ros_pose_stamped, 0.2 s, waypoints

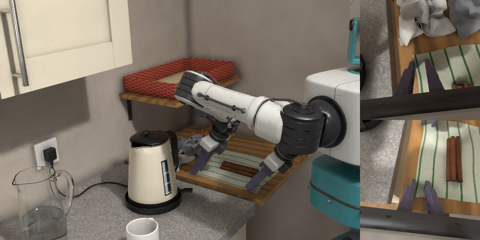R 409 70 18, 56 24 -80, 39 -92 0, 22. L 612 155 18, 47 21 -86, 40 -92 0, 25. Base. Camera -550 855 672, 83 -45 -33, -49 -87 -4
right_pose: {position: {x: 0.4088, y: 0.0696, z: 0.0178}, orientation: {x: -0.928, y: -0.191, z: -0.313, w: 0.064}}
right_gripper: {position: 0.0225}
left_pose: {position: {x: 0.6125, y: 0.1553, z: 0.0175}, orientation: {x: -0.943, y: -0.195, z: -0.263, w: 0.055}}
left_gripper: {position: 0.0250}
base: {forward: 0.0000, left: 0.0000, turn_left: 0.000}

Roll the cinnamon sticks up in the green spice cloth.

right_pose: {position: {x: 0.4089, y: 0.0696, z: 0.0159}, orientation: {x: -0.929, y: -0.191, z: -0.309, w: 0.063}}
right_gripper: {position: 0.0195}
left_pose: {position: {x: 0.6125, y: 0.1553, z: 0.0155}, orientation: {x: -0.943, y: -0.195, z: -0.263, w: 0.055}}
left_gripper: {position: 0.0220}
base: {forward: 0.0001, left: 0.0000, turn_left: 0.000}
